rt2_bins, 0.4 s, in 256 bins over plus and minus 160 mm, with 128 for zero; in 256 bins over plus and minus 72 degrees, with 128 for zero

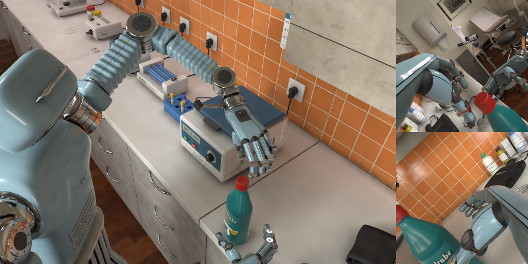R 526 41 155, -27 95 -16, 96 28 0, 108, tips 16 23 126, 25 155 127, 7 155 127, -11 156 122, -28 156 103. L 519 163 300, 11 -18 -98, -49 84 -21, 56, tips 16 -53 128, 25 -125 127, 6 -125 127, -11 -126 122, -27 -129 106. Camera 470 -483 972, -10 75 -66, 99 14 0

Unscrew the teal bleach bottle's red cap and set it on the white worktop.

0 126 134 125 129 128 127 0 128 128 128 128 128 128 128 128 128 128 128 128 128 128 128 127 128 128 128 128 128 123 128 128 128 128 128 128 128 128 128 128 128 128 128 128 128
